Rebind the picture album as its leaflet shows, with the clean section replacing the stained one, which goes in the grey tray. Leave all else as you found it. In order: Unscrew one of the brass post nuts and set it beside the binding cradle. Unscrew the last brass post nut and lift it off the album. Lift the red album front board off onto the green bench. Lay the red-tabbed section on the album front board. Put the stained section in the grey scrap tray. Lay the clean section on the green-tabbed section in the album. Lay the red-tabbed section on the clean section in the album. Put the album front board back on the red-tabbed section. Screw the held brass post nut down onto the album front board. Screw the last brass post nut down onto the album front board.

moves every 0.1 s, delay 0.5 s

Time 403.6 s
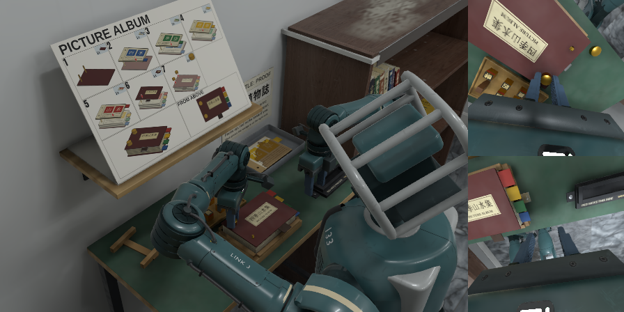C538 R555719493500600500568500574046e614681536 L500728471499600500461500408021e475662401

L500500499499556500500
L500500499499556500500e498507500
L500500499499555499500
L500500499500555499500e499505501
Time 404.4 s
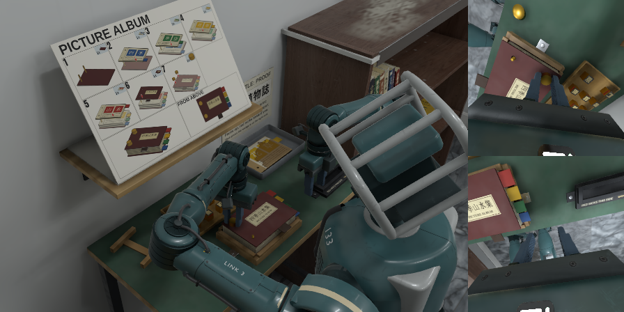C538 R555719493500600500568500574046e614681536 L500728471500600501412499547021e473670401

L500500500499555500500
L500500500499556500500
L500501500500556500500e500504501
L500501500500555500500
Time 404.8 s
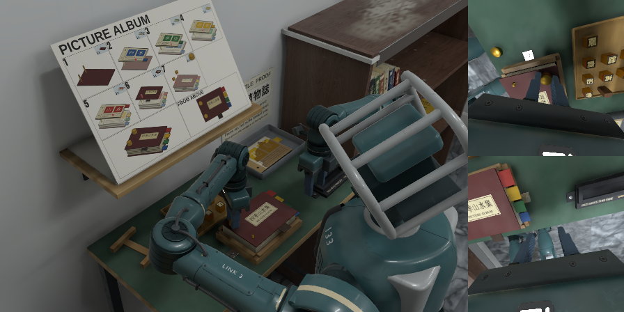C538 R555719493500600500568500574046e614681536 L500728471500600501475500597021e472673401

L500501500500555499500
L500501500500552499500e500502501
L500501500500533500500
hold
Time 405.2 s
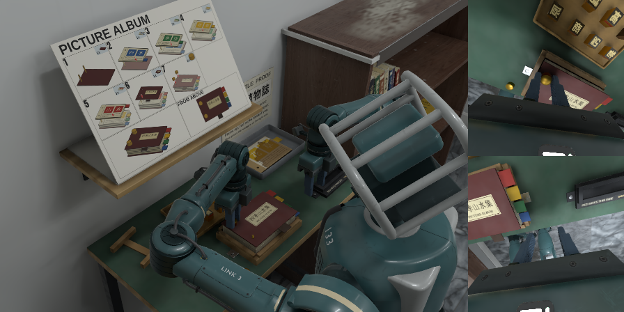C538 R555719493500600500568500574046e614681536 L500728471500600500554500584021e472675401

hold
hold
L500500500500495500511
L500500500500487500500
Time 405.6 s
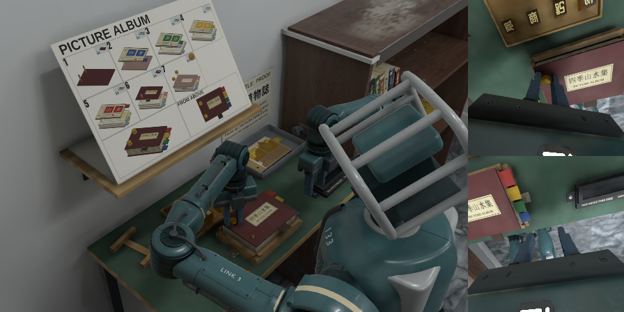C538 R555719493500600500568500574046e614681536 L500728471500600500597500523021e472677402

L500500500500471500500
L500500500500457500500
L500500500500450500500
L500500500500449500500e501493500
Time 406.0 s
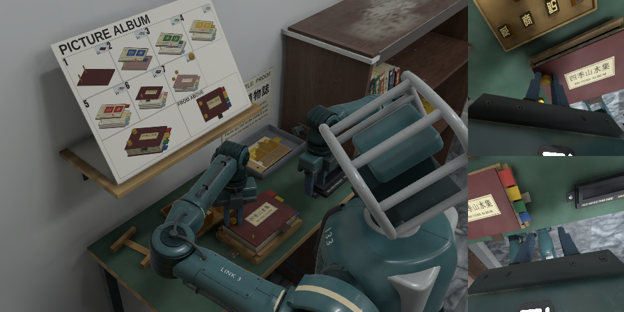C538 R555719493500600500568500574046e614681536 L500728471500600500598500519021e472676402

L500500500500448501500
L500500500500448501500
L500500500500449500500
L500500500500448500500e501494500
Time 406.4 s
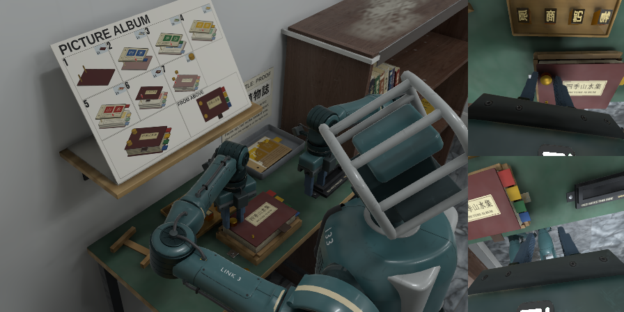C538 R555719493500600500568500574046e614681536 L500728471501600500578500563032e472676402

L500500500500448500500
L500500500500448500500
L500500500500449500500e501493499
L500500500500449501500
